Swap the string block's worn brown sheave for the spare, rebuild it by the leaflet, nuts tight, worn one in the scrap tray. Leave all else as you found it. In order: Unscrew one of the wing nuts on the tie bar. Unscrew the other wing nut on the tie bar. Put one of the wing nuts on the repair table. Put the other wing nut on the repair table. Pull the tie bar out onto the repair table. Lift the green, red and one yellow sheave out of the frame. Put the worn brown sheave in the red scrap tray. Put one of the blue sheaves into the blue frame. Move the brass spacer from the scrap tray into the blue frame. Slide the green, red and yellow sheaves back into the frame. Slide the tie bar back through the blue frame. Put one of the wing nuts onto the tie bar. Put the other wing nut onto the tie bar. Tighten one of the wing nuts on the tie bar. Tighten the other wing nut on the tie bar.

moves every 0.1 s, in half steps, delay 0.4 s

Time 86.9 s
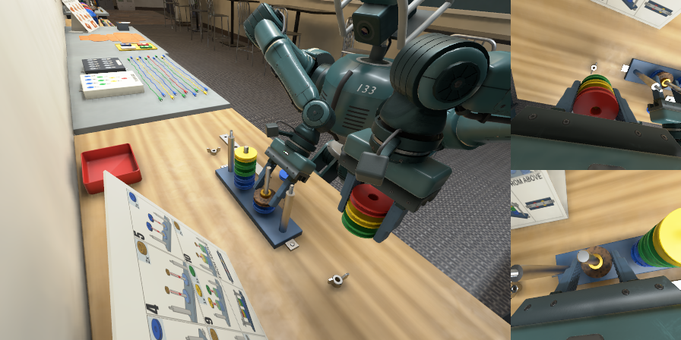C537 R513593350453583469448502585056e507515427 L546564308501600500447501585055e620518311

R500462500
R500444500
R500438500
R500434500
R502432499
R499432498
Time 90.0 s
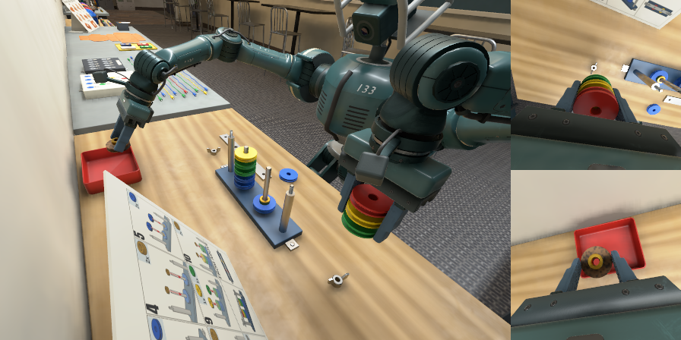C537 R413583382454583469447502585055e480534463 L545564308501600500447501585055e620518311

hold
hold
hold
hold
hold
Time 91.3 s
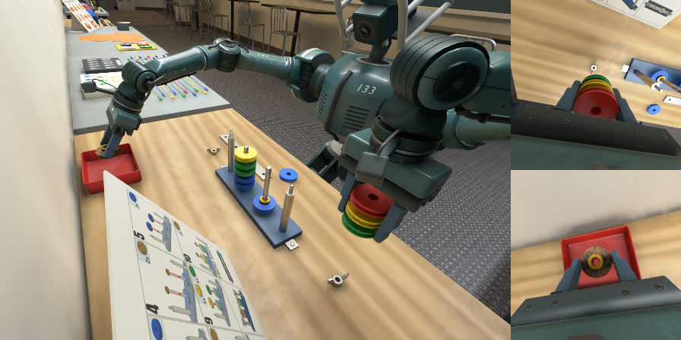C537 R406591383453583469447502585055e479541458 L545564308501600500447501585055e620518311

R500524500
R500512500
hold
hold
R501502502502500499511
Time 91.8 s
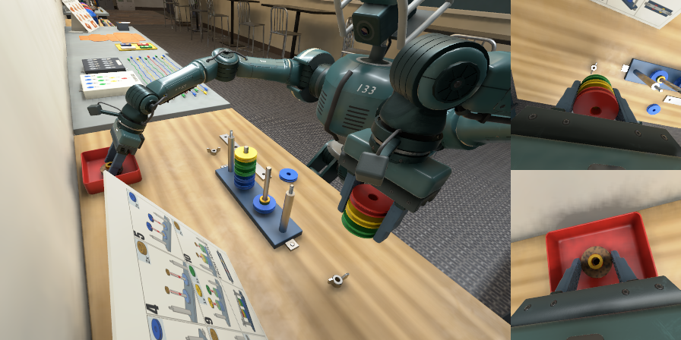C537 R405604382453583469448502585055e478547456 L545564308501600500447501585055e620518311

R501500502
R500498500
R500492500
R500478500500498500500
R502462499500494500500e501476504
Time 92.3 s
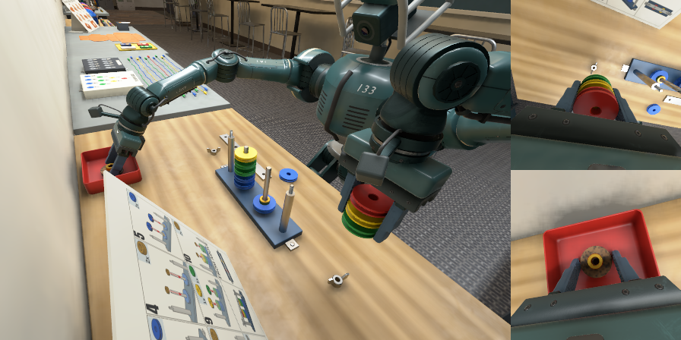C537 R405605382453583470448502585064e478548456 L546564308501600500447501585055e620518311

R512444504500482500500
R527438509500468500500
R555458527500462500500
R580484538500460500500
R597500547499460498500
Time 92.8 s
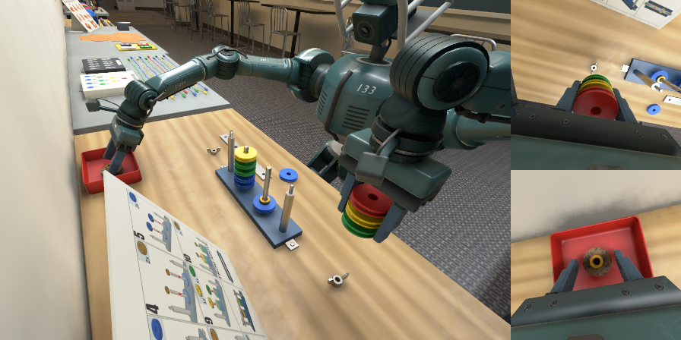C537 R406599382454583468445502583066e479546457 L545564308501600500447501585055e620518311

R602502550499458498500
R605500553499456498500
R604500551499456498500
R608500549499456498500e521508586
R610502549499456498500e525510578
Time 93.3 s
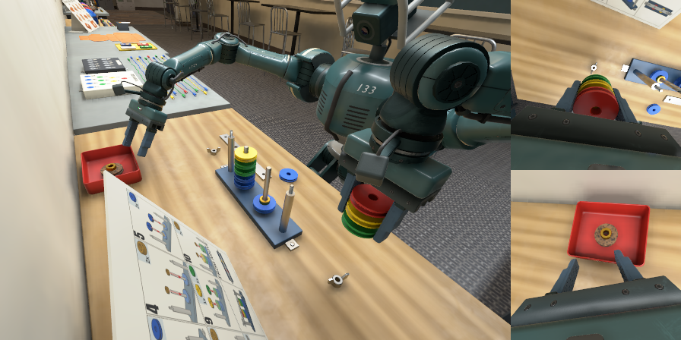C537 R424592391467582454420501560066e477539479 L545564308501600500447500585055e620518311

R613502541499454498500e524510566
R614502532499454498500e522514554
R618500518501452497500
R621500509501452497500
R619500494499452498500
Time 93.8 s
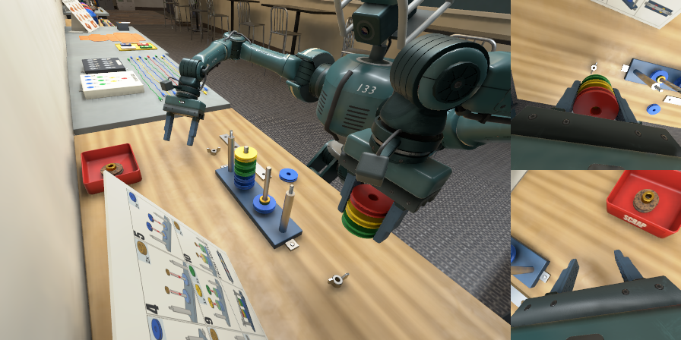C537 R452591404487582444403501524066e482541503 L546565308501600500447501585055e620518311

R620500483499452498500
R615500472499454498500
R613500464499456498500e479486450
R611500461499456498500
R611498461500456500500
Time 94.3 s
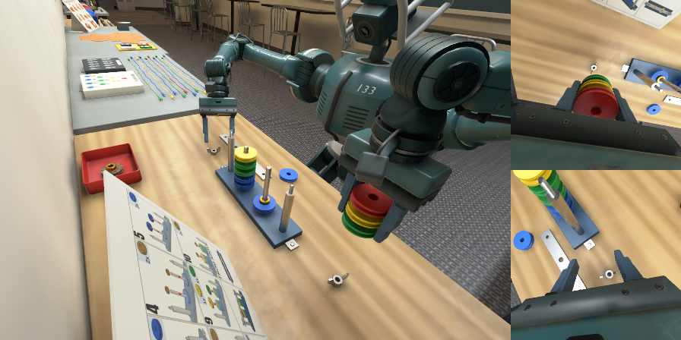C537 R482591406511581443402501482066e486544512 L546564308501600500447501585055e620518311

R607498460499458498500
R607498460499458498500
R601500462499460498500e486488411
R593502468499464498500
R562506477497476499500
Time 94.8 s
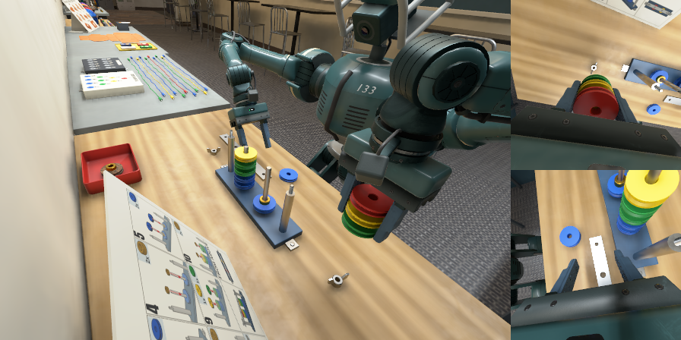C537 R512591397533581452417501445066e481541498 L545564308501600500447501585055e620518311

R536512487497486499500
R513510495
R504504499500498500500
hold
hold
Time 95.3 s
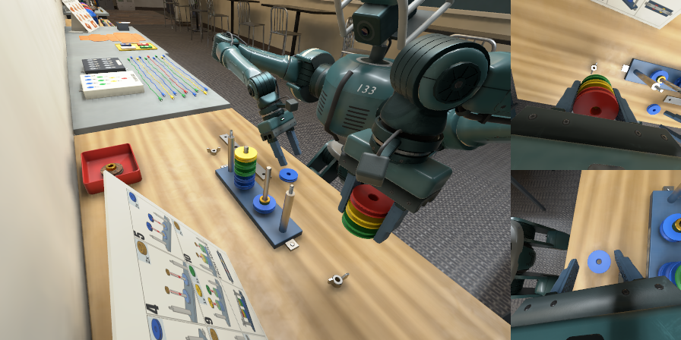C537 R534591388546581463437501422066e477539477 L546564308501600500447501585055e620518311

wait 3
R498514501500500500510
R498530501
R496544501
R498550501
R498546501
R500532500
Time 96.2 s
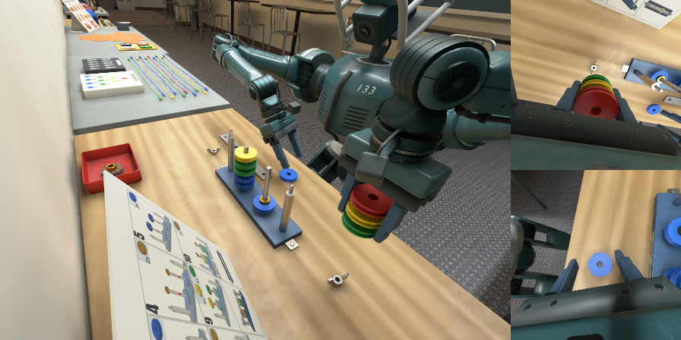C537 R535593388547581464438501421072e477540475 L546564308501600500447501585055e620518311

R500516500
R500506500
hold
hold
hold
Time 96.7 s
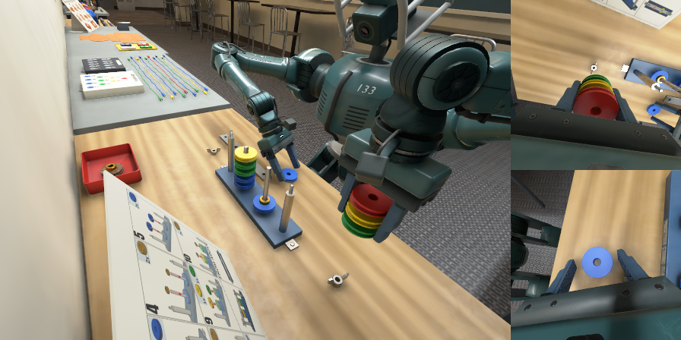C537 R534604388547581464438501421076e476546474 L545564308501600500447501585055e620518311

R500500500500500500460
R500500500500500500460
R500500500500500500460
R500500500500500500460
R500500500500500500460
R500500500500500500490
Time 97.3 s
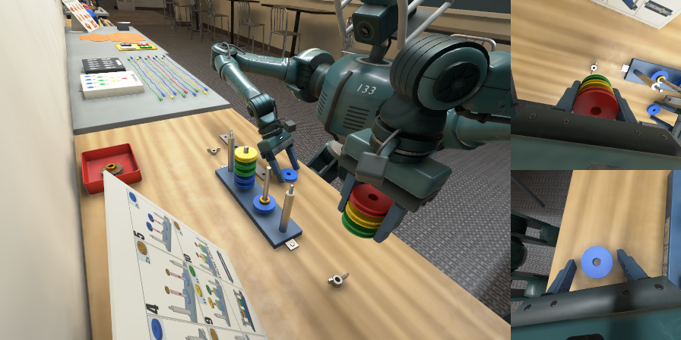C537 R534605388547581464438501421071e476546474 L546564308501600500447501585055e620518311

R500488500500502500490
R500470500500506500490
R497442497500522500500e508448516
R493414494501548502500e517416523
R490396491501570502500e529394527
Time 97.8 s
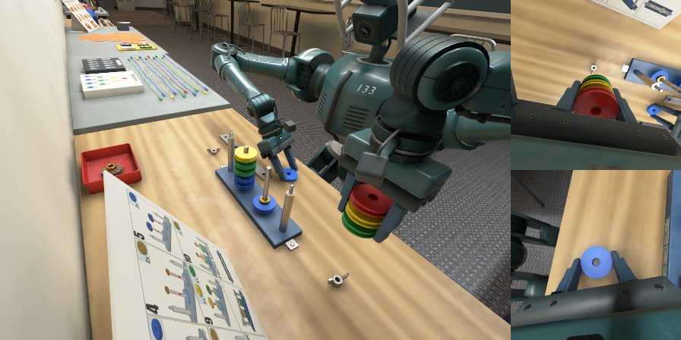C537 R534605388547581464438501422053e476546474 L545564308501600500447501585055e620518311

R488390490500580500500e543384524
R482398481502584499500
R476408469502588499500
R468428448502590499500
R459448430500592500500e578408422
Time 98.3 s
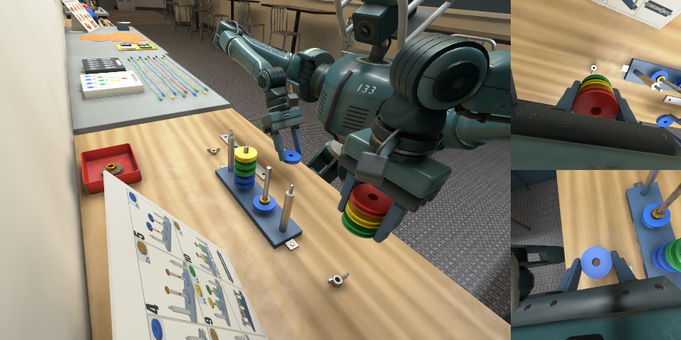C537 R533585387529581449413500450053e480530478 L545564308501600500447501585055e620518311

R453470415500590500500e581426397
R448484406500586500500e578452383
R449496404500580500500e574478377
R453500409498574501500
R462504427498564501500
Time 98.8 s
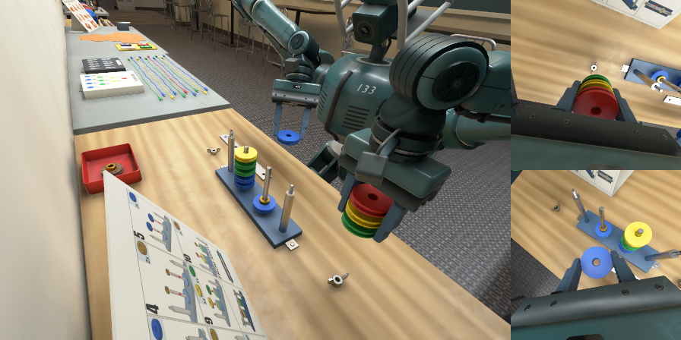C537 R525566374486582445404501527053e496503471 L545564308501600500447501585055e620518311

R474508452498548501500
R485510478500528500500
R495506491
R499502498
hold
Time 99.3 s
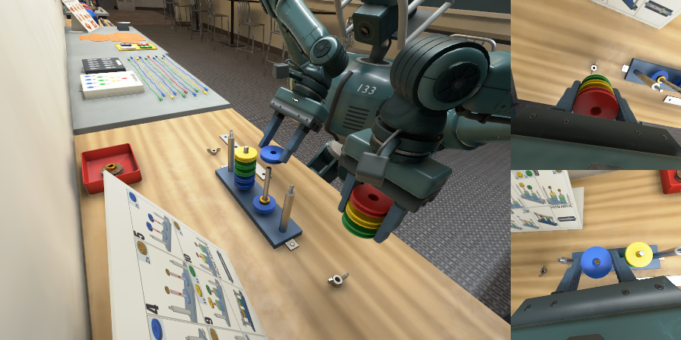C537 R514565352456583466440501580053e515498441 L546564308501600500447501585055e620518311

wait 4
R500512500
R500526500498500501500
R500534500
R500538500
R501554502
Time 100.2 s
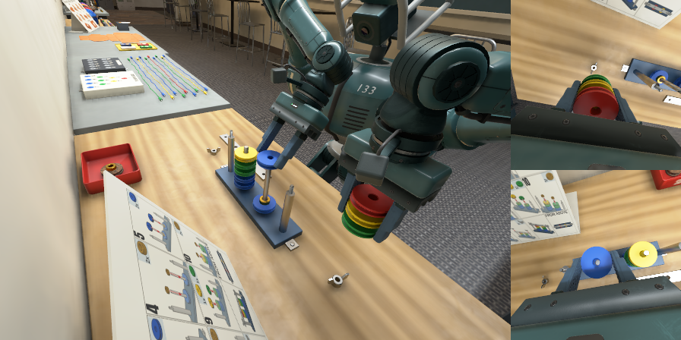C537 R513567350453583469447501585053e517499436 L546564308501600500447501585055e620518311

R500572500
R500580500
R500576500500498500500
R501560502e482532479
R501540502e480528486
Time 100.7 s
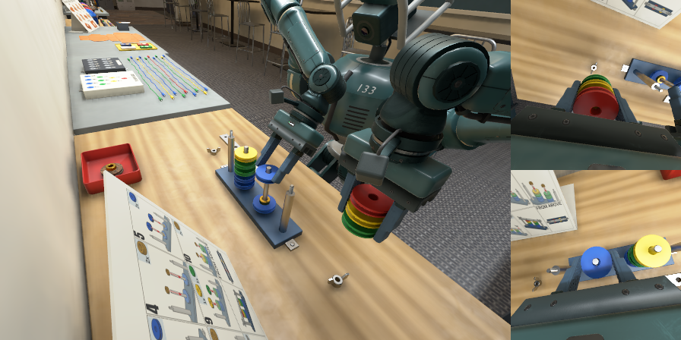C537 R513578350453582469447502585053e517502433 L546564308501600500447501585055e620518311

R500518500
hold
hold
R500502500
R500502500500500500519
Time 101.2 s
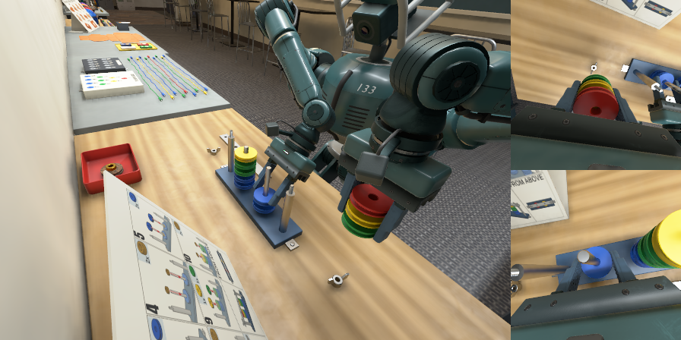C537 R513594350453582469447502585053e514509427 L545564308501600500447501585055e620518311

hold
R500498500
R500496500
R500492500
R500480500
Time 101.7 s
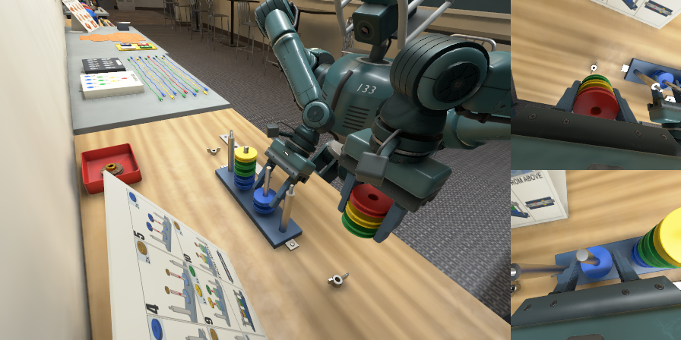C537 R513594350453582469447502585064e514510427 L546564308501600500447501585055e620518311

R500460500
R498430501
R494406500
R473402508
R448416515
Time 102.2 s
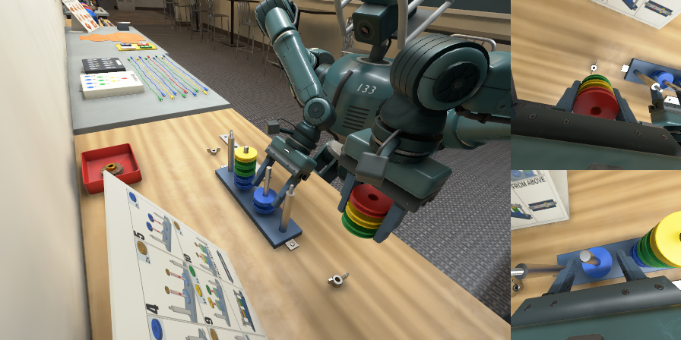C537 R513591350453582468447502585072e514509427 L545564308501600500447501585055e620518311

R419446524502502499500
R402476530
R395496533
R392500532
R392500532e459518545
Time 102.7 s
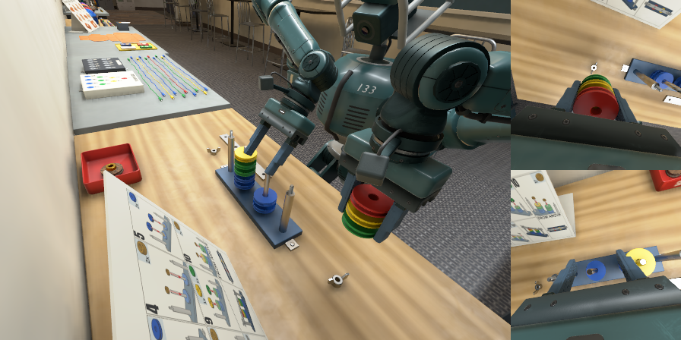C537 R505569353453582468447502584072e511502437 L546564308501600500447501585055e620518311

R392500532500500500500e465518543
R393500533
R395500533
R394498531500500500500
R392500532
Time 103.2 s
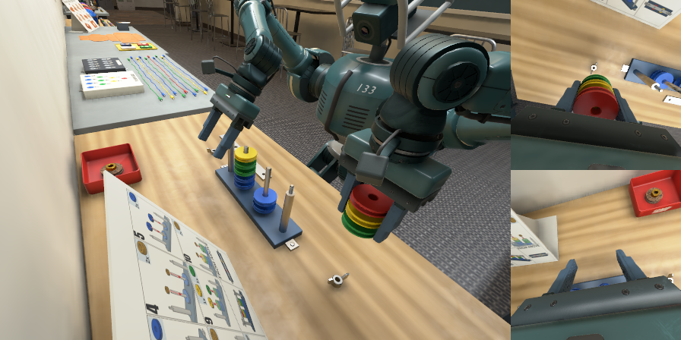C537 R478567361453583469447502585072e499506450 L545564308501600500447501585055e620518311

R392500532
R394500531
R394498531
R394498531
R394498531
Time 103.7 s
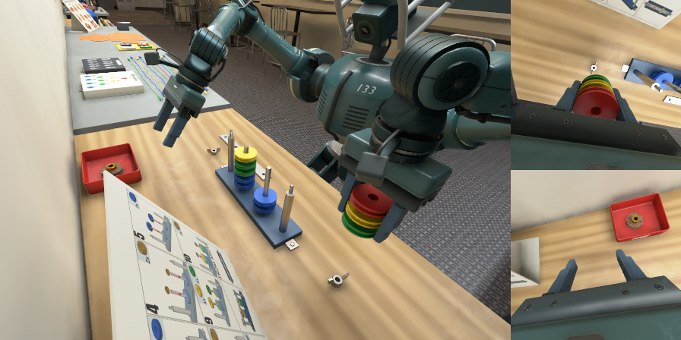C537 R449567369453583469447502585072e491513459 L545564308501600500447501585055e620518311

R392502532
R400518529
R412540526
R444570516
R474590505
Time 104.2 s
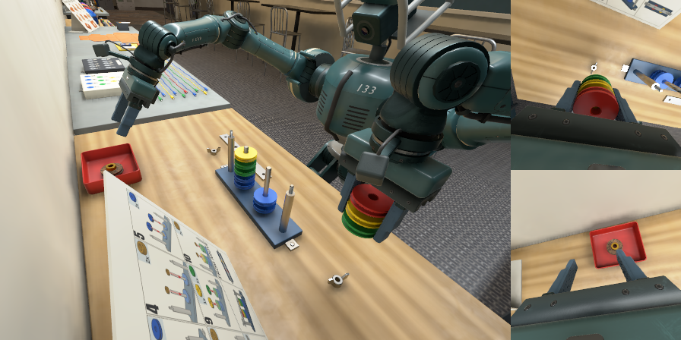C537 R421567377454583469447502585072e485523460 L545564308501600500447501585055e620518311

R494582500
R500560500500500500500
R502530499
R500510500
hold
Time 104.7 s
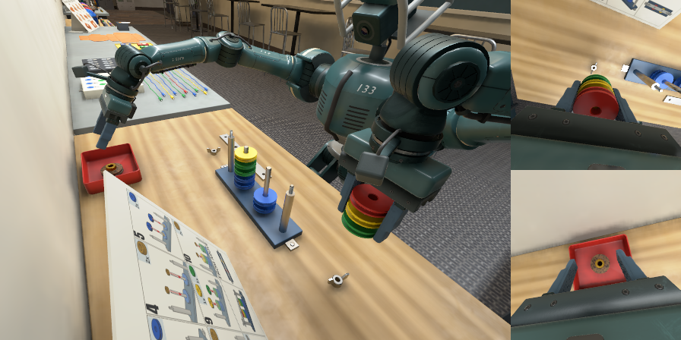C537 R405583382453583469447502585072e481536455 L545564308501600500447501585055e620518311

hold
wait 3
R502514499500498500480
R502530499
R502546499
R504552499
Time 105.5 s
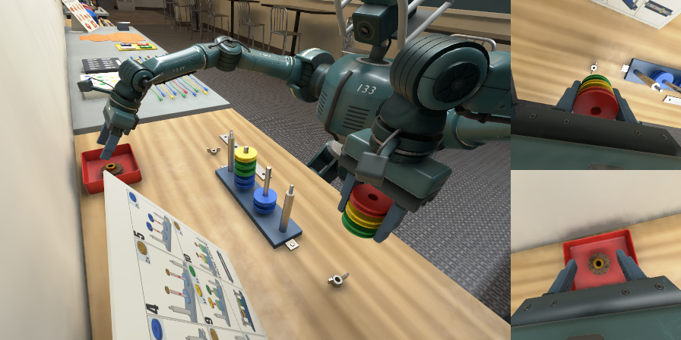C537 R405589382453583469447502585072e480539455 L546564308501600500447501585055e620518311

R504546499e499512496
R500532500
R500514500
hold
R500500500
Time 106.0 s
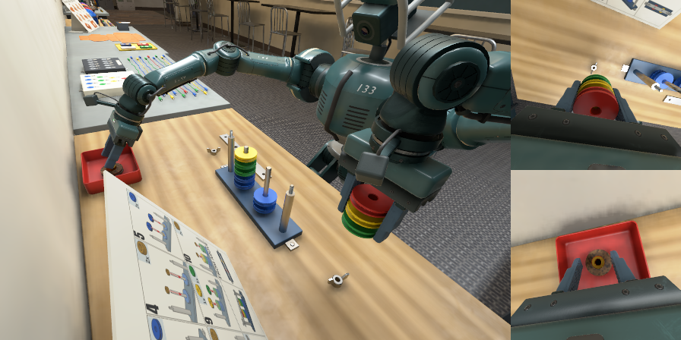C537 R406599382454583469447502585052e479542456 L546564308501600500447501585055e620518311

hold
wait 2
R500500500500500500460
R500500500500500500460
R500500500500500500460
R500500500500500500463
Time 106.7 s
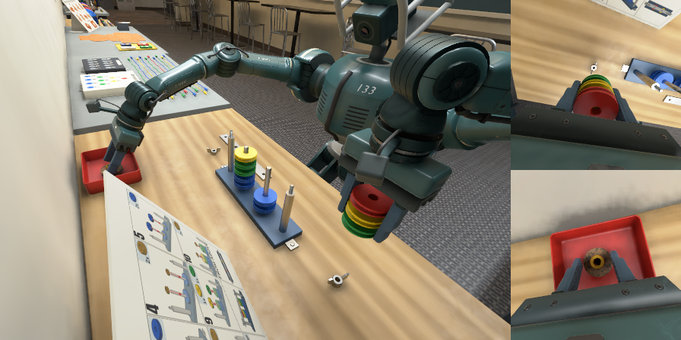C537 R406601382454583469447502585052e479543455 L545564308501600500447501585055e620518311

hold
hold
R500496500
R500478500
R500452500
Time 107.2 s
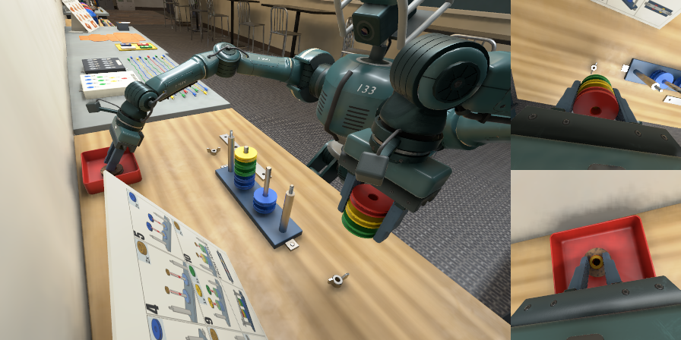C537 R406601382454583469447502585025e479544455 L546564308501600500447501585055e620518311

R502420499
R506400500
R531398491500502500500
R558414483
R585442475
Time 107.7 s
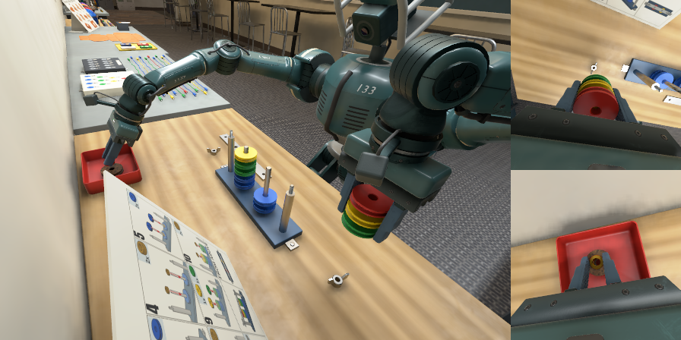C537 R406595382454583469447502585025e480541455 L545564308501600500447501585055e620518311

R603470472
R610488470
R612492469e523452504
R612494467
R613492466
